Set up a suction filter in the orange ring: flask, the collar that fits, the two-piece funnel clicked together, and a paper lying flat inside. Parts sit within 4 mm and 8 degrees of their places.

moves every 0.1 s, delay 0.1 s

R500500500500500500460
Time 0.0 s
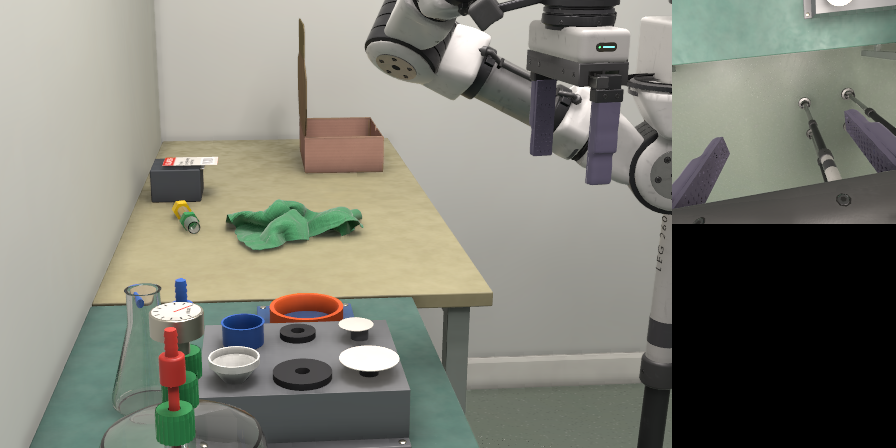C517 R556554466500600500478500598110e523531543

R496500502500500500460
R489501504500500500460
R477503508e498506514
R465505512e502500526
R456506517500500500460e502503531
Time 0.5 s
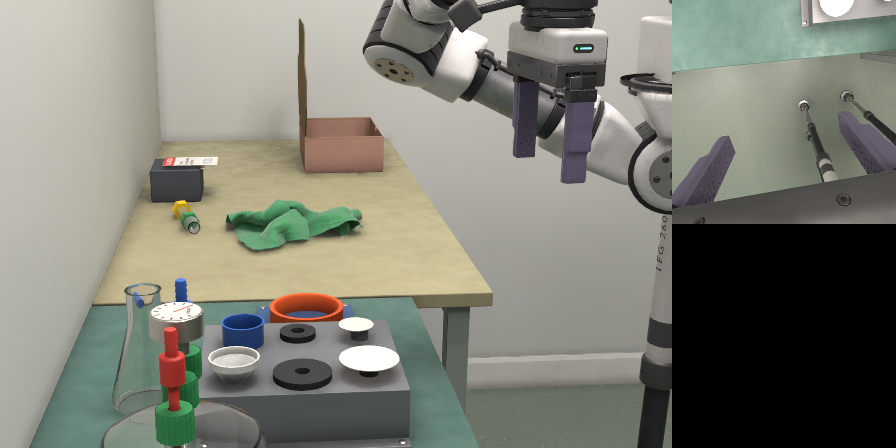C517 R549555468500600500478500598091e523532546

R451506519500500500472e505500532
R448507519e505501529
R447507519e503505524
R447509519e501509519
R448510519e505501518
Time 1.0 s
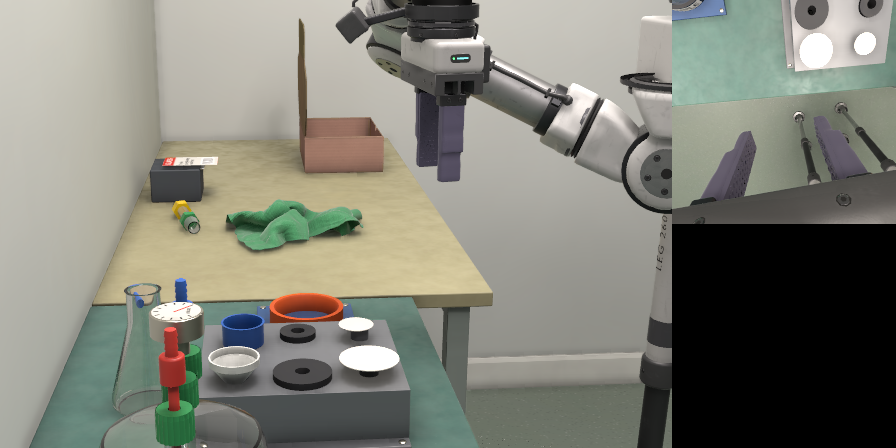C517 R524558477501600500478501597056e525533561

R448510519e505499515
R448509519
R448511519
R449512519
R449513518e500502502
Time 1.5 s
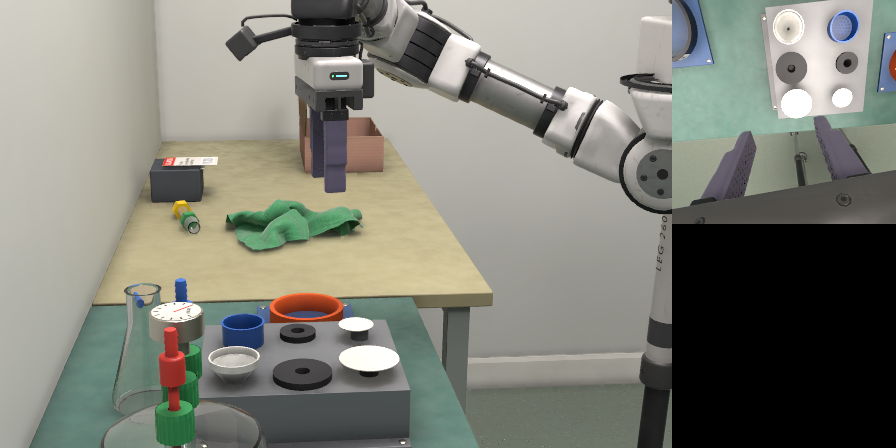C517 R497564487501600500478500597056e525536567

R449514518e501497499
R449515518e498501496
R450517518
R450519517
R451521517
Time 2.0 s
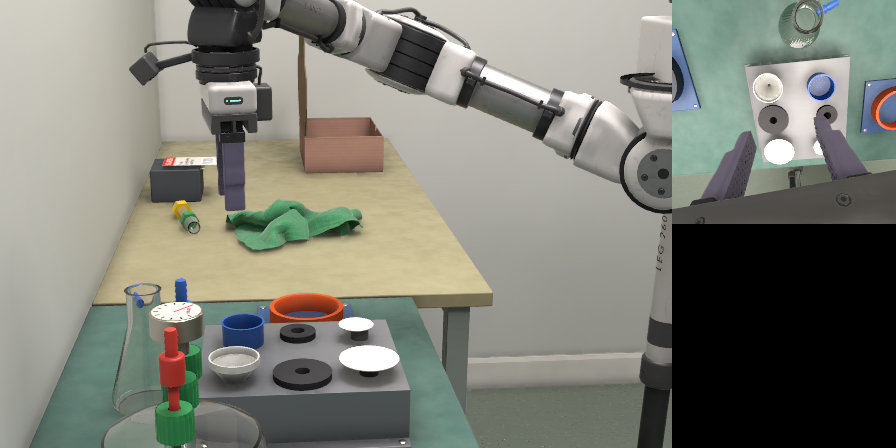C517 R471572496501600500478500598056e524539566

R454524516
R457528514
R464530511
R473531508
R484526504
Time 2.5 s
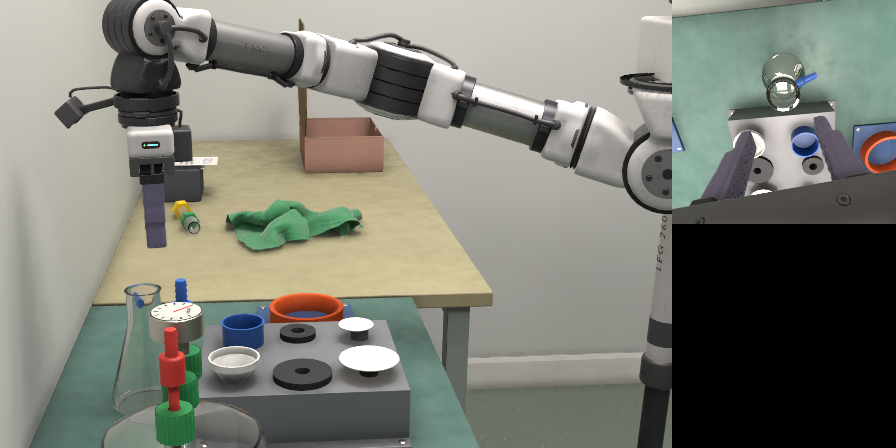C517 R449585504500600500478500597056e519546559

R493519501
R498511500
hold
hold
hold
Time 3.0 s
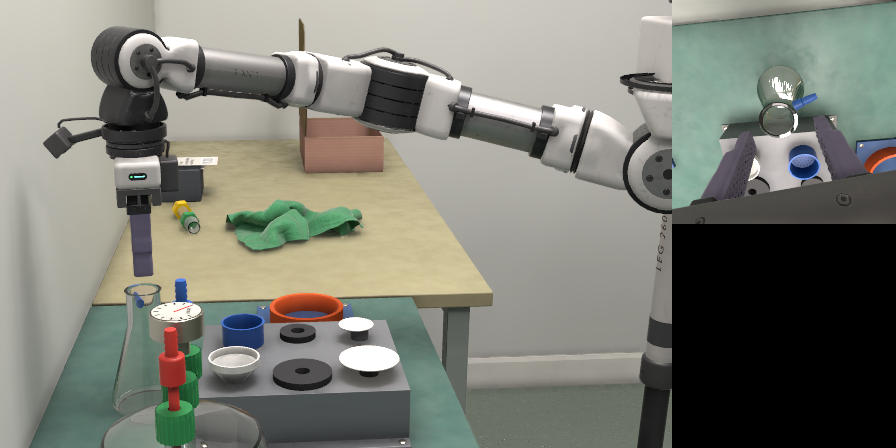C517 R446592505500600500478500597056e518551558

R500504497
R500511495
R500518495
R500521498
R500518500
R500512500
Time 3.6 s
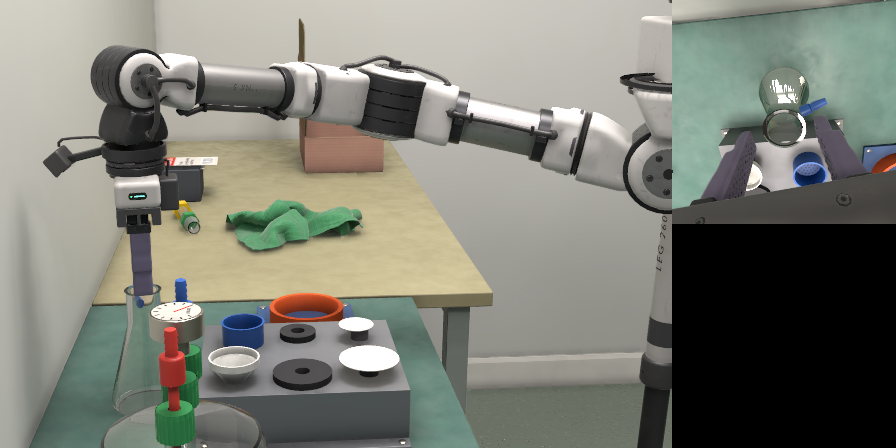C517 R446598503500600500478500597056e518554558

R500505500
hold
hold
hold
R500501500500500500481
hold
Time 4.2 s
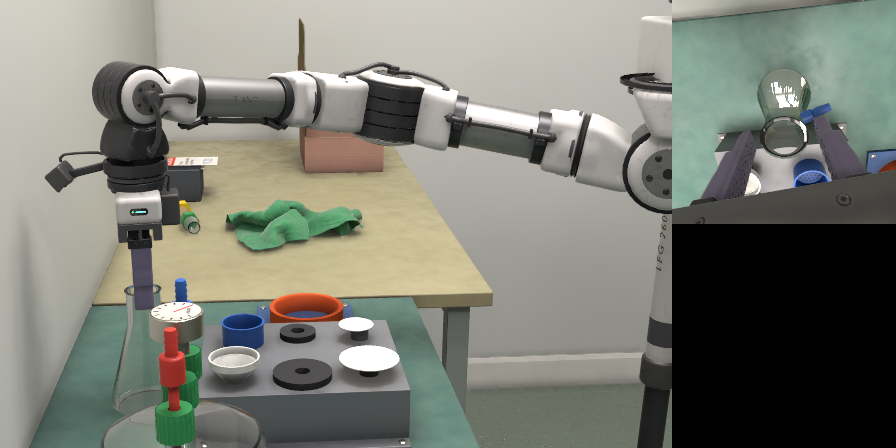C517 R446601503500600500478500597056e518555559

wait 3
R500500500500500500496
hold
hold
R500494500
R500485500
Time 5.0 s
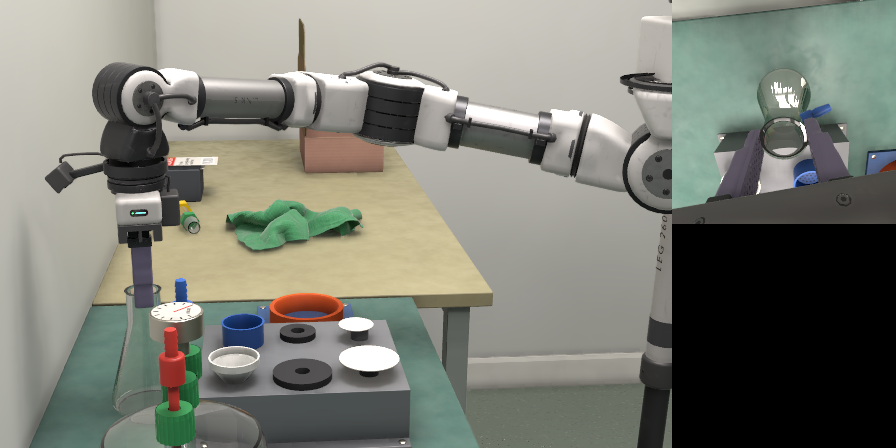C517 R446602503500600500478500597039e518555559

R500471500
R501460502
R506453507
R513454516
R521461527
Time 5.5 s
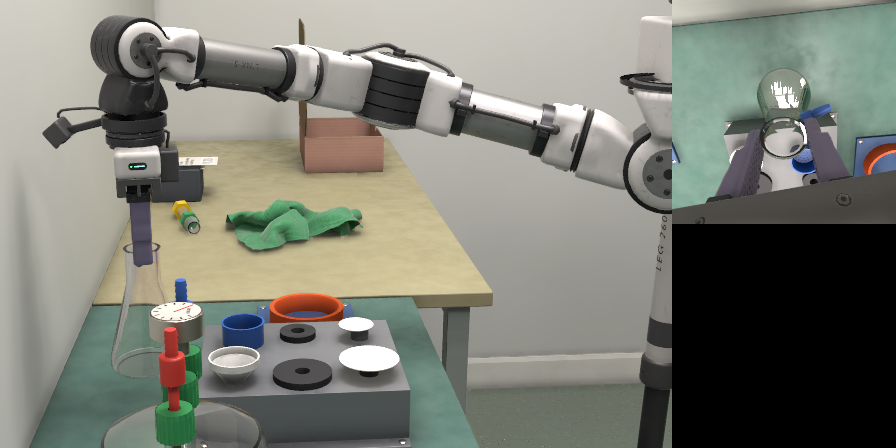C517 R447587505500600500478500597039e519548557

R527471535
R530481540
R532489541
R533496543
R534501543
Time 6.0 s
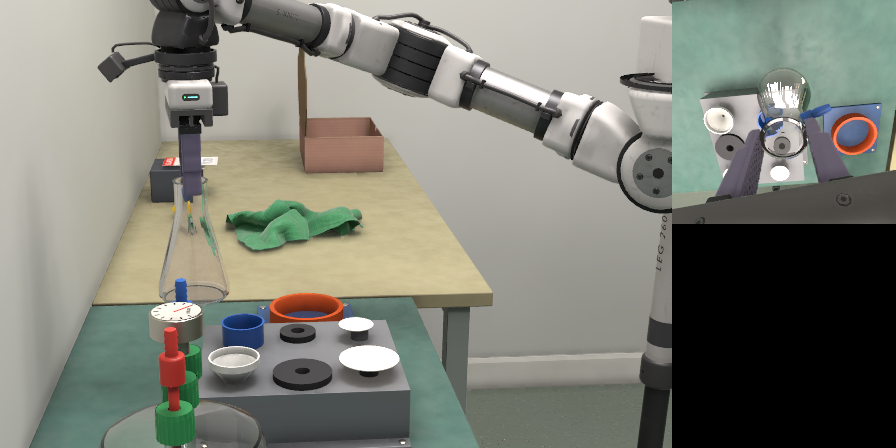C517 R460573522499600500478500597039e528541577

R533505543
R533508543
R532511543e536501541
R532515542e540496538
R531518539e539502535
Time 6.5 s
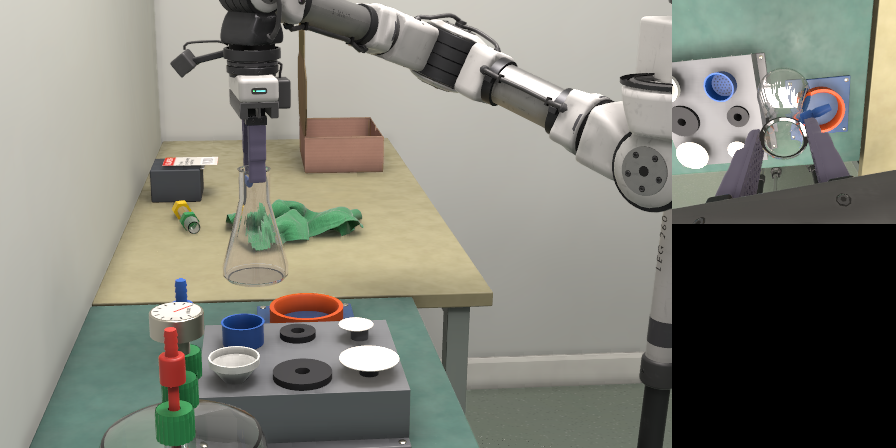C517 R477576544499600500478500597039e543543601

R529521536e535510531
R523522529
R516521522
R509518512
R504513506
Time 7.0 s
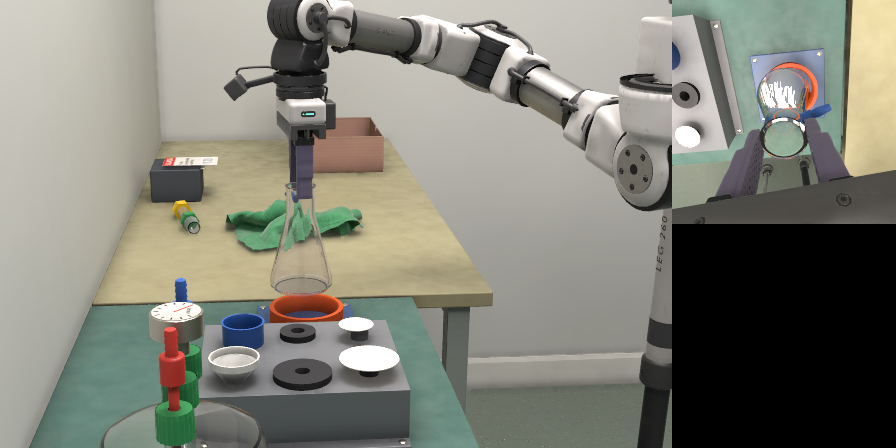C517 R490586560500600500478500597039e560547615

R502507502
hold
hold
hold
R499503500
R499507501
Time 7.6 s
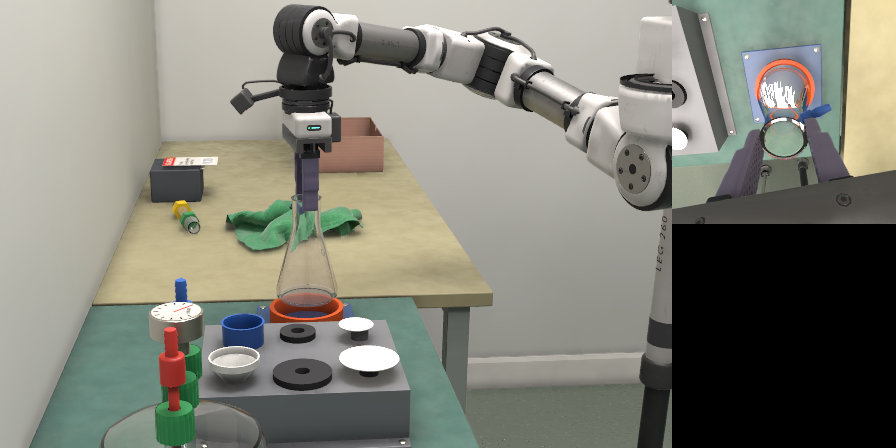C517 R491590562500600500478500597039e562549617

R499513501
R499516501
R500517500
R501514500
R500510500
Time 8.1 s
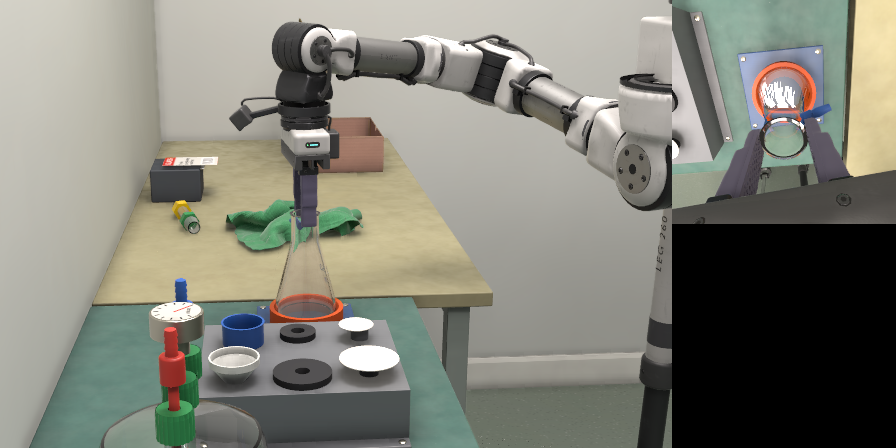C517 R490596562500600500478500597039e562552618

R500506500
R500503500
R500502500500500500515
hold
R500500500
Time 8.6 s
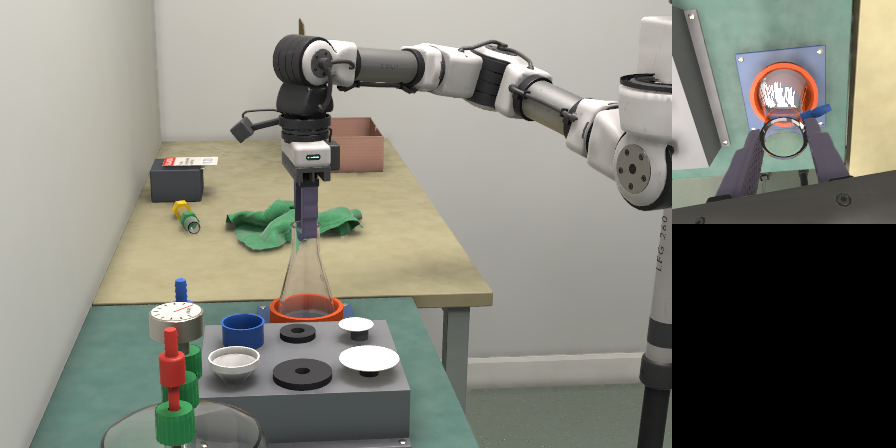C517 R491600562500600500478500597039e562554618

hold
hold
hold
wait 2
R500494500
R500485500
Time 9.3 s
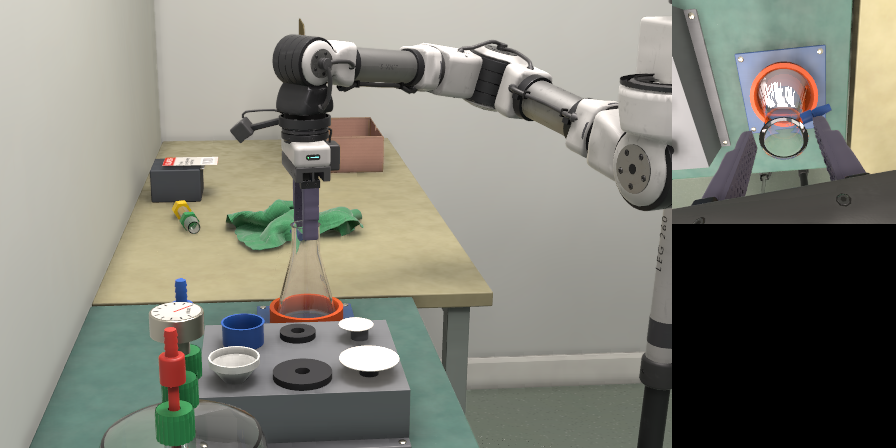C517 R491600562500600500478500597054e562554618

R500472498
R500465493500500500505
R499474476
R498489459
R497504449
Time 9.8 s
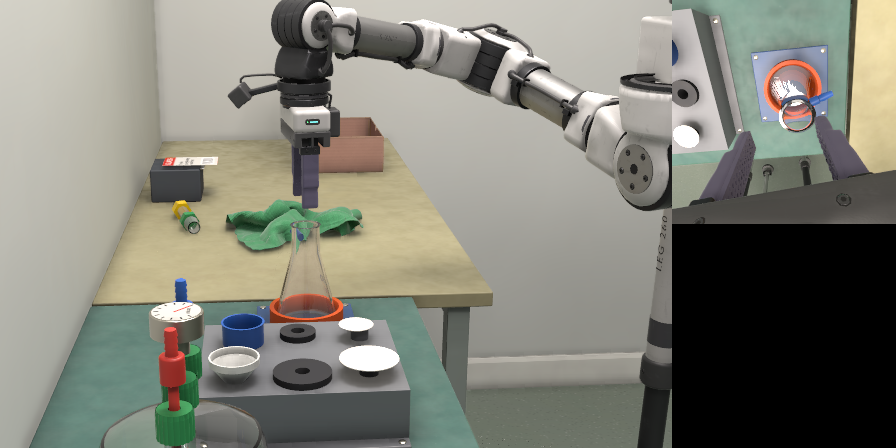C517 R490587559500600500478500598057e559547615

R498513449
R498521450
R498525452
R498528455
R498530461
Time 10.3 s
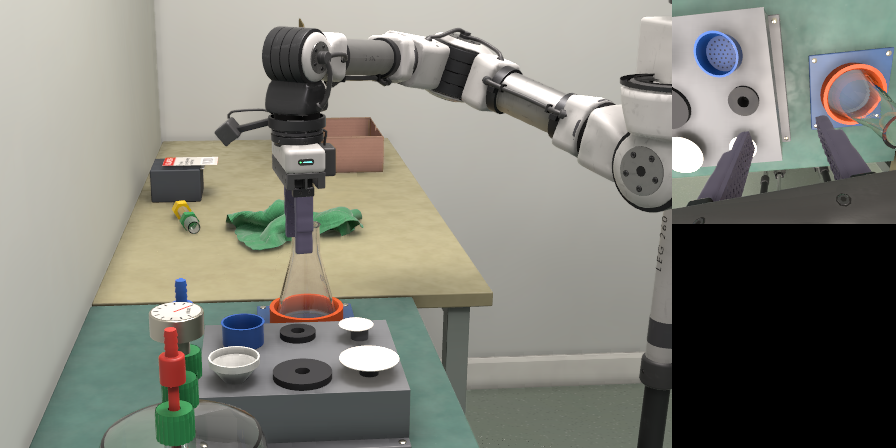C517 R489596531500600500478500598059e545548604

R499530470
R499527479
R499520489
R500514495
R500507499
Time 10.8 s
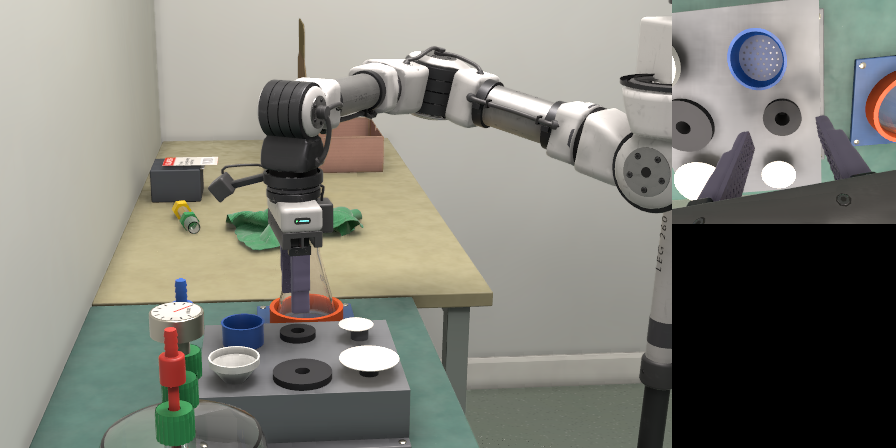C517 R489609519500600500478500597059e536553597

hold
R500500500
hold
R500501500
R501505500
R502510499
R502516499
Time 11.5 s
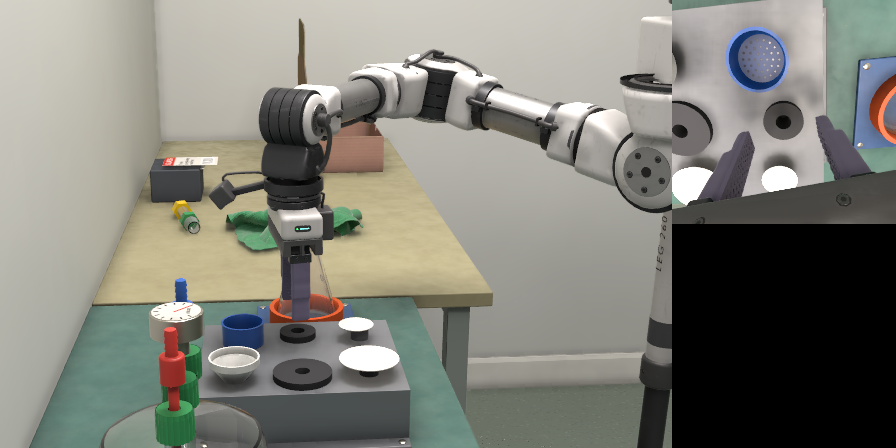C517 R489611518500600500478500597059e536555597

R501519500
R500516500
R500510500
R500505500
hold
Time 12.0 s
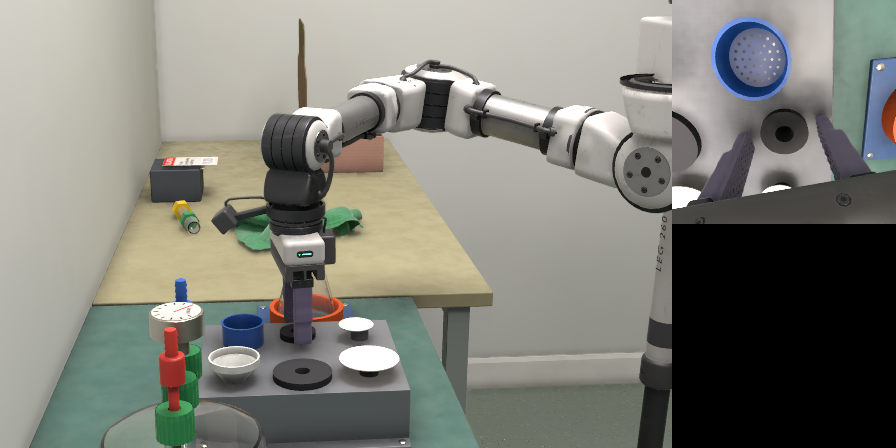C517 R490618518500600500478500597059e536558597

hold
hold
R500500500500500500479
R500501500
hold
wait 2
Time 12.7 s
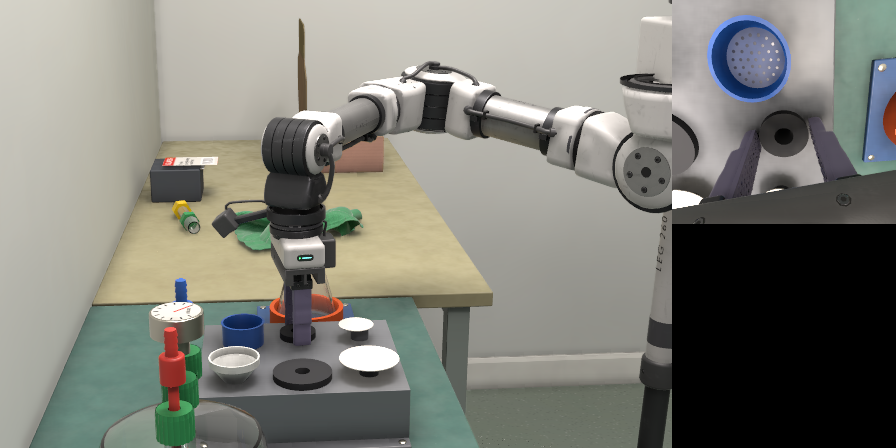C517 R490619518500600500478500597043e536559597

hold
R500500500500500500494
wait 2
R500494500
R500485500
R500473501
R500464505
R501459516
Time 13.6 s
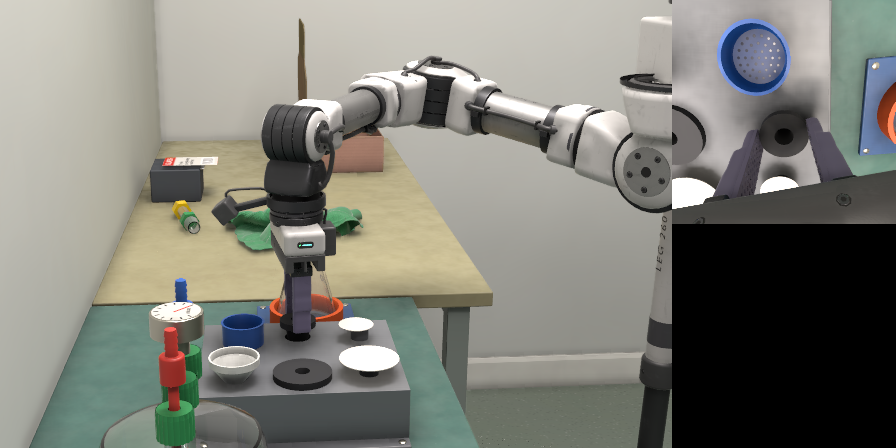C517 R490613518500600500478500597042e536556597

R501460528
R501464538
R501469543
R501473546
R501476547
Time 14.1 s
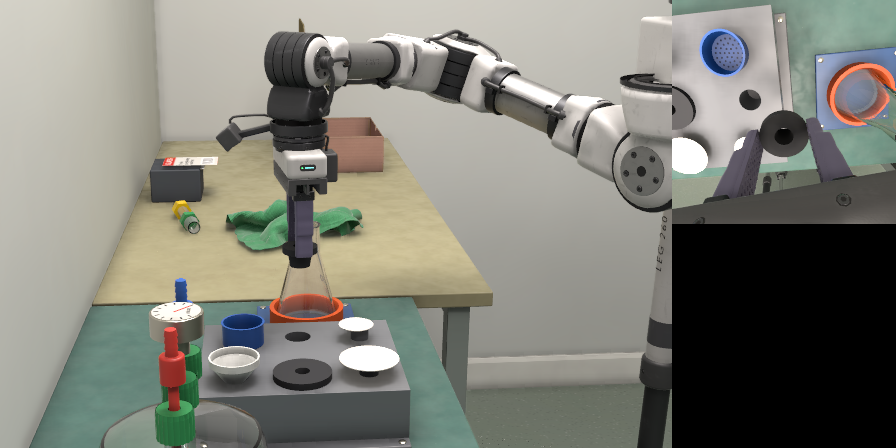C517 R490594533500600500478500598042e545548605

R501480548e527492518
R502485546
R502491540
R501497533
R500503522
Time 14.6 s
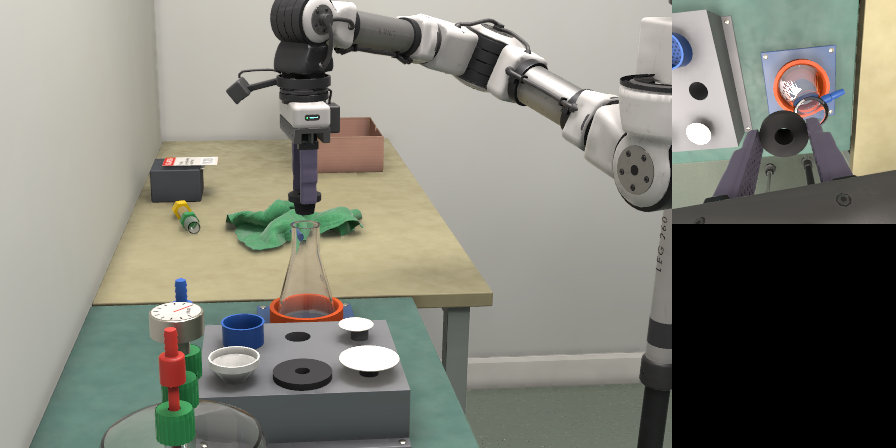C517 R491585556500600500478500597042e559546614

R500507511
R500506503
hold
hold
hold
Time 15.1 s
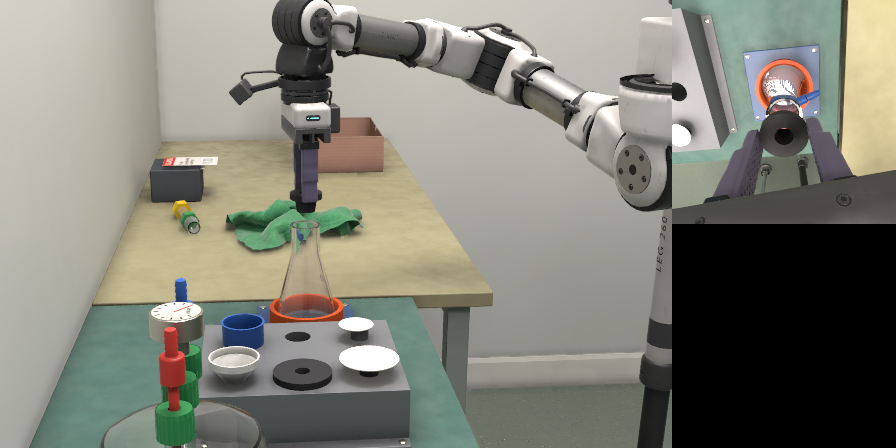C517 R491587562500600500478500598042e562547616

R500504500
R499509500
R499516500
R500521500
R500521500
R500518501
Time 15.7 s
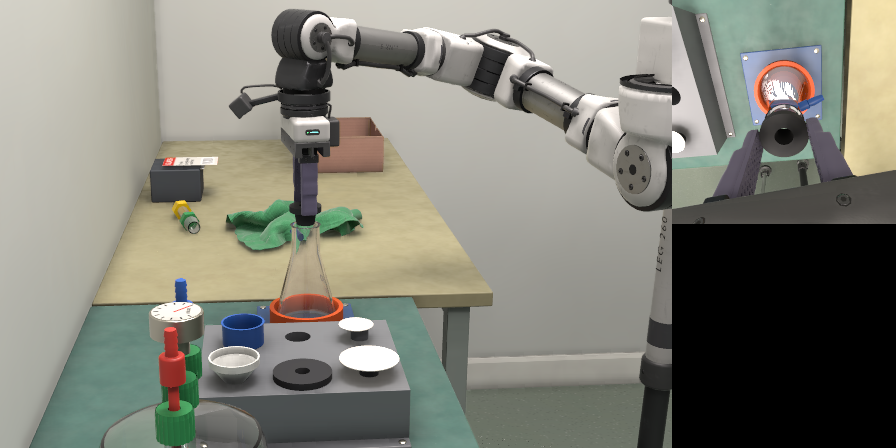C517 R490593562500600500478500597042e561550617

R500513500
R500510500
R500510500
hold
hold
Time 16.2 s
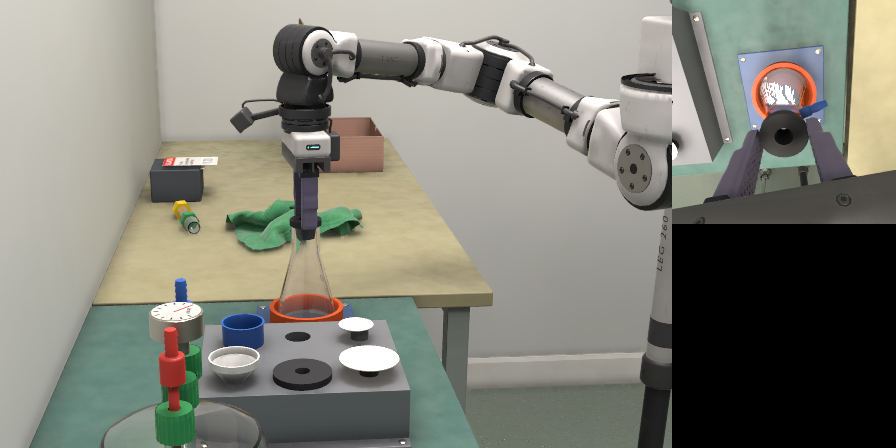C517 R490596562499600500478500597042e562552618

R500505500500500499516
R500501500
R500500500
hold
hold
hold
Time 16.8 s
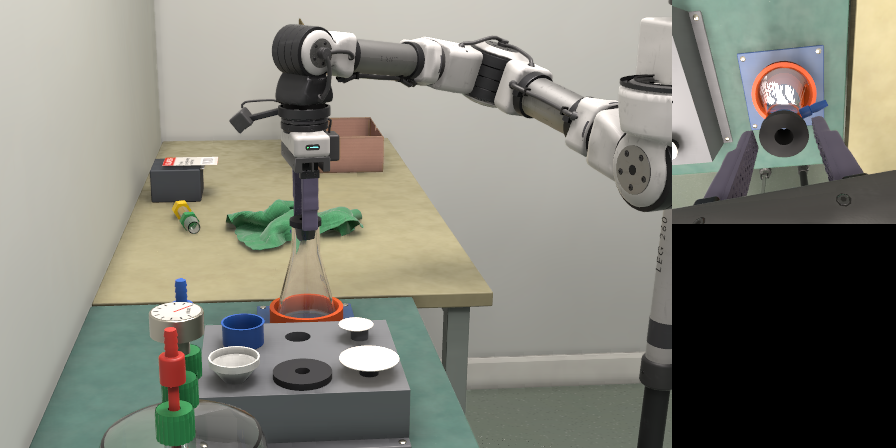C517 R490596562500600500478500597052e562552618

hold
hold
R500492500
R499485496500500500514
R496481481
R492482464
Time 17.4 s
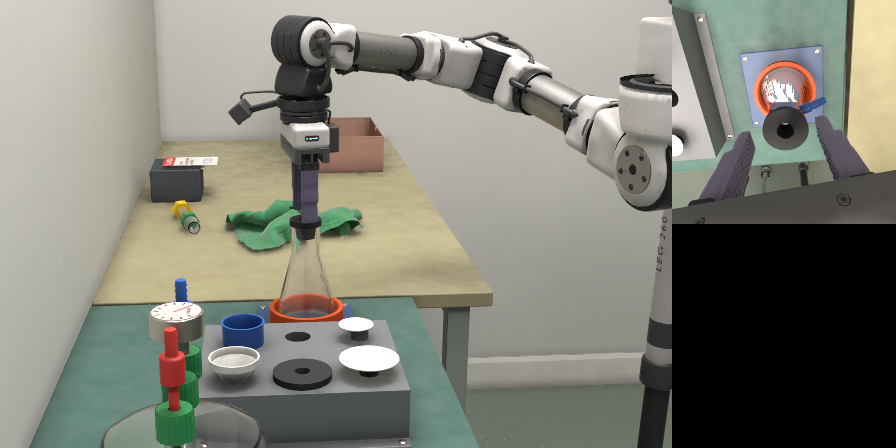C517 R490592561500600500478500598061e561551617

R488487451
R487495445
R487501443
R487504442
R486506442
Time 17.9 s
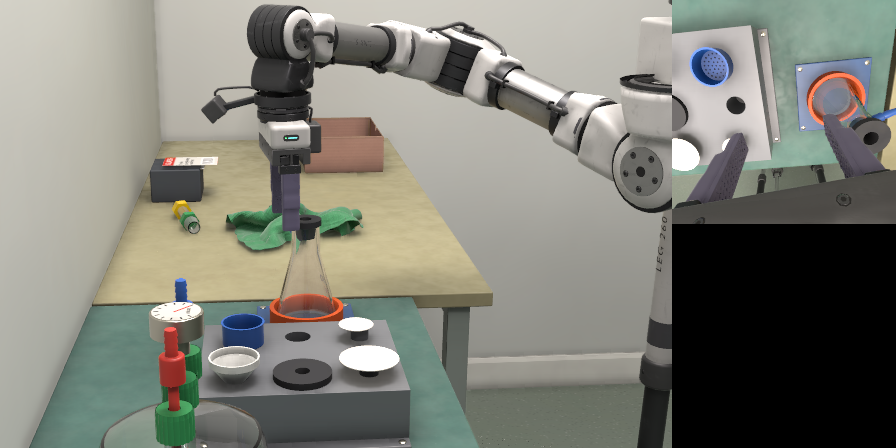C517 R484589535500600500478500597072e546546604

R486509443
R487511444
R487513444
R487516445
R488519448
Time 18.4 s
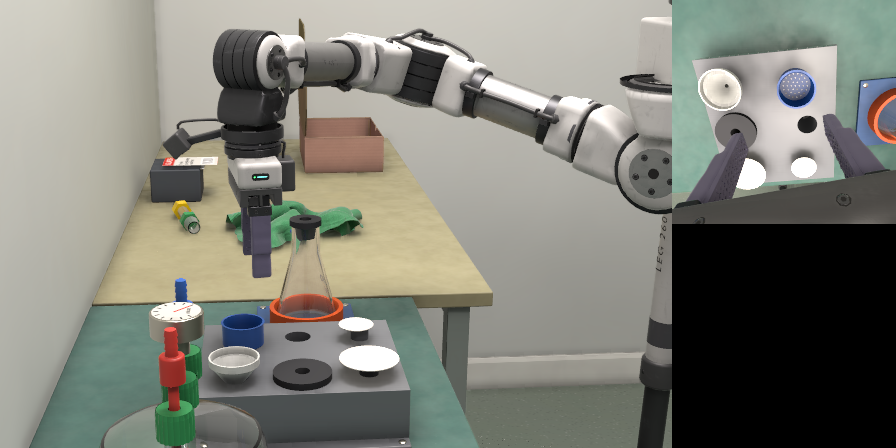C517 R478594506501600500478500598072e529546583

R490521457500500501500
R493521467
R495519481
R498515490
R499508497
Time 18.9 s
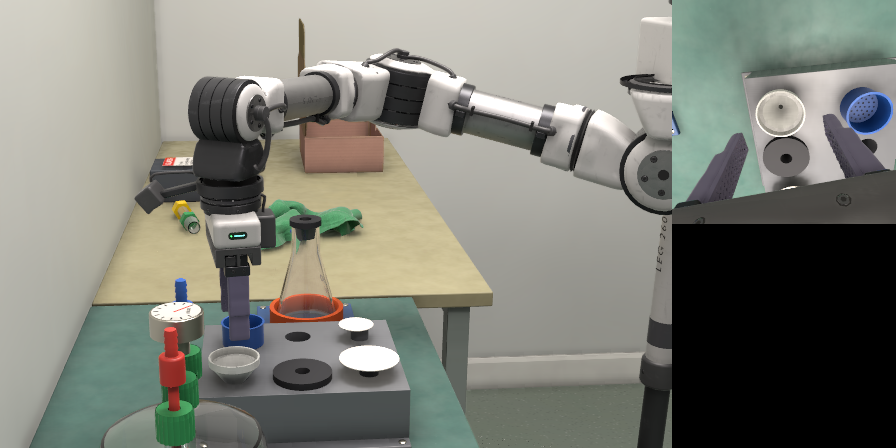C517 R474604489500600500478500598072e521551567

hold
hold
R500506500
R499513500
R499520500
R500522500
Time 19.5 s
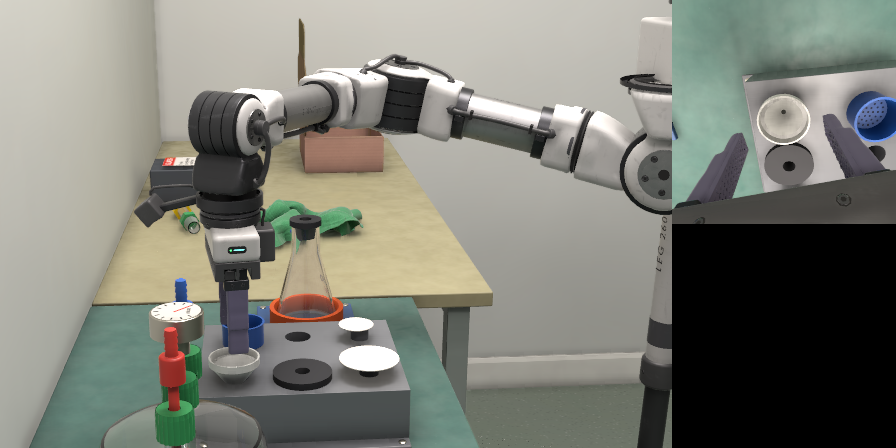C517 R474608488500600500478500598072e520553567

R500518500
R500512500
R500506500
hold
hold
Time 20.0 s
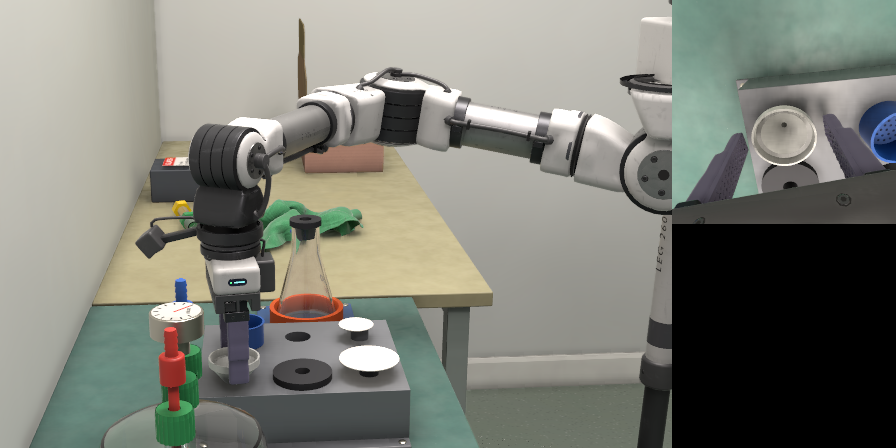C517 R474615488500600500478500598072e519557567

R500500500500500500474
R500501500
hold
hold
hold
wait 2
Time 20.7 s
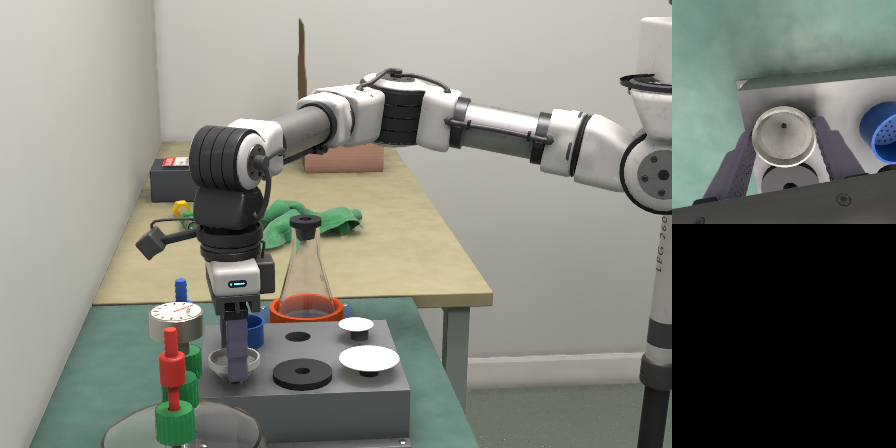C517 R474616488500600500478500598052e519557567

hold
R500493500
R500484500500500500493
R500470500
R500460501
R501451505
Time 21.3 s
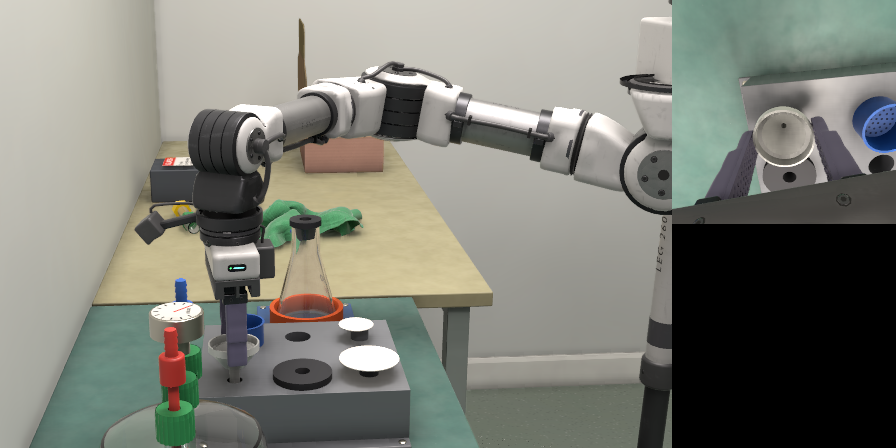C517 R474610488500600500478500598051e520554567

R503451511
R506458525
R509467539
R511474548
R512478550
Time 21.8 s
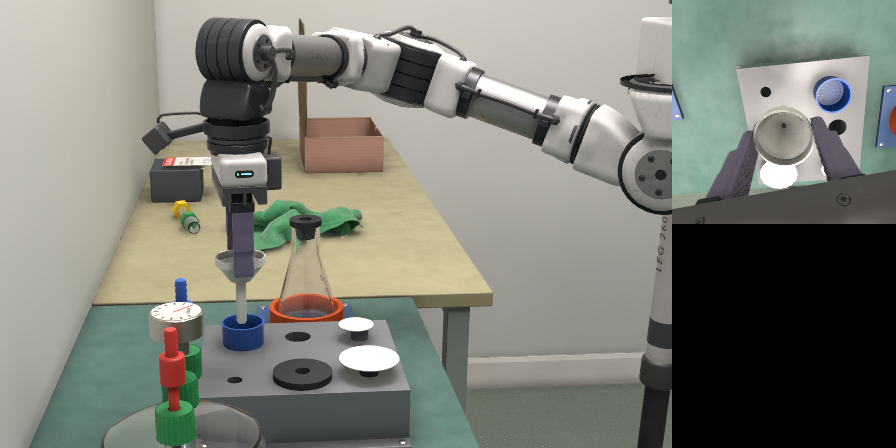C517 R476587498499600500478500598050e525543573

R513482551e525490539
R512484552
R512485553
R512487553
R513488553
